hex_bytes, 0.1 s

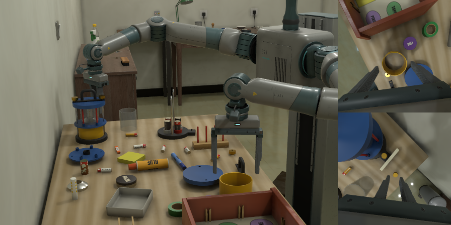R -331 613 2052, 1 100 -1, -67 1 75, 34. L 187 603 1353, 0 100 0, -100 0 8, 116. Base. Camera 688, -1 30 96, 100 3 0

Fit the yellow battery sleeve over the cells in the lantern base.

8027FE82C800800800BCD7FE80580080080080018C800800800
